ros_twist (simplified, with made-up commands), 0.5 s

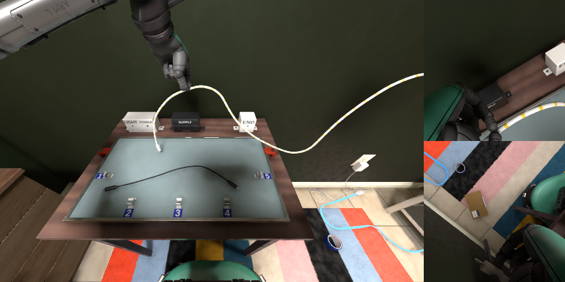R 504 -496 300, 76 3 -65, -65 -4 -76, 0, tips 18 36 106, 19 57 107, 6 45 63, -10 43 56, -22 41 51. L 532 66 247, -23 -17 -96, -97 0 23, 0, tips 18 -39 107, 19 -54 108, 7 -45 63, -10 -43 56, -22 -42 51. Base. Head 0 35. Camera 170 1 430, 69 0 -72, 0 -100 0

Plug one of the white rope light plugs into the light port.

right_twist: {linear: {x: -0.010, y: -0.055, z: 0.040}, angular: {x: 0.01, y: -0.05, z: 0.00}}
right_gripper: {position: 0.000}
right_thumb: {thumb_x: 0.000, thumb_y: 0.000, thumb_z: 0.000}
right_index: {index_x: 0.000, index_y: 0.000, index_z: 0.000}
right_middle: {middle_x: 0.000, middle_y: 0.000, middle_z: 0.000}
right_ring: {ring_x: 0.000, ring_y: 0.000, ring_z: 0.000}
right_little: {little_x: 0.000, little_y: 0.000, little_z: 0.000}
left_twist: {linear: {x: -0.014, y: -0.166, z: -0.149}, angular: {x: 0.06, y: -0.14, z: -0.05}}
left_gripper: {position: 0.000}
left_thumb: {thumb_x: 0.000, thumb_y: 0.000, thumb_z: 0.000}
left_index: {index_x: 0.000, index_y: 0.000, index_z: 0.000}
left_middle: {middle_x: 0.000, middle_y: 0.000, middle_z: 0.000}
left_ring: {ring_x: 0.000, ring_y: 0.000, ring_z: 0.000}
left_little: {little_x: 0.000, little_y: 0.000, little_z: 0.000}
cmd_vel: {linear: {x: 0.000, y: 0.000}, angular: {z: 0.000}}
head: {pan: 0.00, tilt: 0.00}
